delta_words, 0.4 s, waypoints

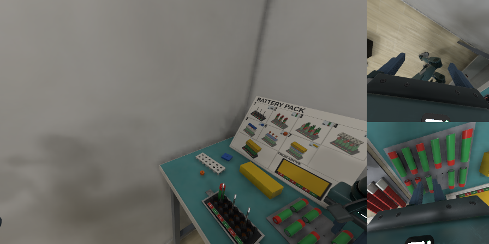R 385 382 185, 12 99 6, -40 -1 92, 24. L -428 304 129, 0 100 0, 69 0 72, 110. Base. Head 14 25. Camera 445, 0 42 91, 100 0 0

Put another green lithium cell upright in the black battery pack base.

R right 11 near 29 tipaway 0 L right 0 B500500500
